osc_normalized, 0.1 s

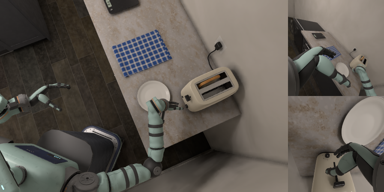R 530 -492 113, 30 -90 -31, 30 40 -87, 48, tips 13 9 105, 18 69 106, 3 69 106. L 333 -35 424, 14 -92 -35, -93 -25 27, 81, tips 13 10 103, 18 -89 104, 3 -89 105. Camera 314 -378 1114, 20 8 -98, 37 -93 0

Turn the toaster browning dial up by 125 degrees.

[0.000, 0.000, 0.000, 0.000, 0.000, 0.000, -0.28, 0.000, -0.037, 0.000, -0.009, 0.035, 0.000, 0.000, -0.072, -0.050, 0.000, 0.000, 0.000, 0.000, 0.000, 0.000, -1.00, 0.000, 0.000, 0.000, 0.000, 0.000, 0.000, 0.000, 0.000, 0.000]
